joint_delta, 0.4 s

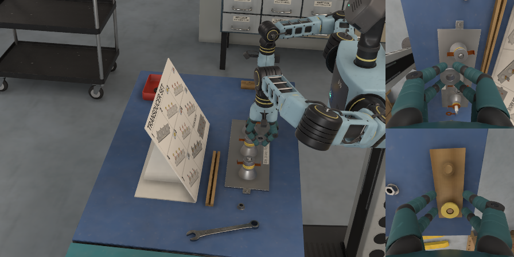R joints 103 112 -107 129 -97 89 -65, 296 -434 26, 0 0 -100, -11 -99 0, 46, tips 19 -31 131, 19 31 131, -19 31 131, -19 -31 131. L joints 121 42 -106 124 -68 83 71, 362 112 137, 0 0 -100, 99 -11 0, 8, tips 20 12 129, 19 -12 129, -19 -15 130, -19 15 130. Torso joints 592. Base. Camera 565 1517 1164, 1 -82 -58, -100 -2 2

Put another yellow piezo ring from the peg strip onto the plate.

R499501500500499499499490t500505500i500495500m500495500r500504500 L500500500500500500500493t499493497i500511496m500513495r500487495 B500500500
